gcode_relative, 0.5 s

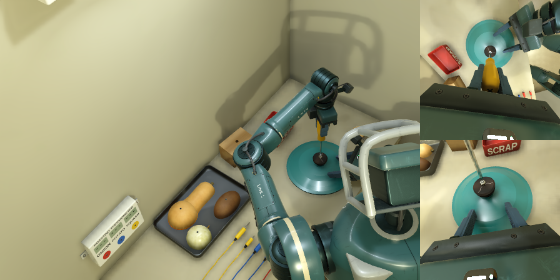R 465 -69 37, 51 56 -66, 73 -68 -1, 64. L 502 -25 208, 0 0 -100, -100 0 0, 27. Base. Camera -491 410 1552, 62 -6 -78, -23 -97 -11

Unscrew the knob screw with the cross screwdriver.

T1 G91 G1 X0.0 Y0.0 Z0.0 A0.0 B0.0 C0.0 S64.5
T2 G91 G1 X2.1 Y-2.0 Z0.4 A0.1 B-0.1 C-59.5 S0.0
